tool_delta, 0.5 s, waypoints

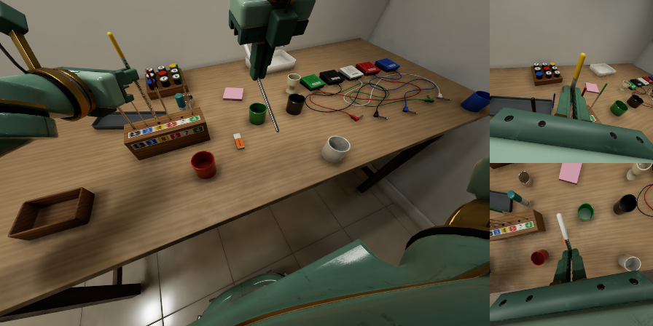R 26 161 335, -11 96 24, 92 1 40, 6. L -243 174 346, 13 27 95, 99 0 -14, 7. Base. Camera 1189, 0 82 57, 100 0 0

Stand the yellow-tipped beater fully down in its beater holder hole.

R500500500500500500495 L492500501500500500494 B500500500
